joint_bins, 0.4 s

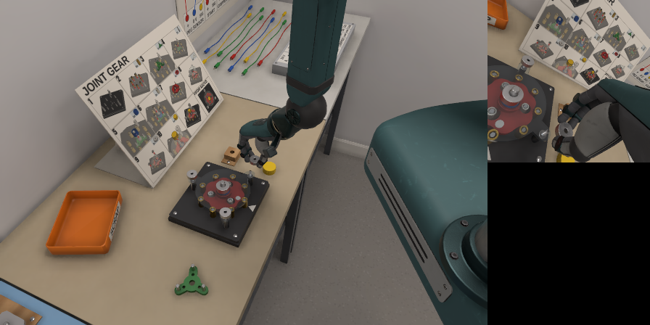R joints -35 66 115 -39 0, 432 281 107, 0 0 -100, 82 58 0, 18, tips 15 30 124, 24 62 125, 6 65 125. Torso joints 936. Base. Camera -177 401 733, 69 -11 -72, -15 -99 1

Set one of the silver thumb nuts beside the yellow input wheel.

161 138 119 127 130 9 128 128 128 128 128 128 128 128 128 128 128 128 128
